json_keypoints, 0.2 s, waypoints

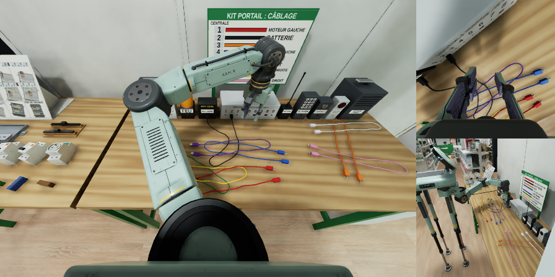R 692 -183 114, 8 -5 -100, -59 -81 0, 38. Base. Head 0 50. Camera 232 0 510, 64 0 -77, 0 -100 0
{"arm": {"points": [682.8, -176.7, 233.8, 709.1, -159.4, 114.4, 674.8, -206.1, 114.2]}, "base": [0.0, 0.0, 0.000], "head": [0.001, 0.878]}

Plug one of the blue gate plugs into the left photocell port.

{"arm": {"points": [658.6, -201.8, 232.9, 687.1, -191.0, 113.3, 642.9, -228.4, 113.3]}}
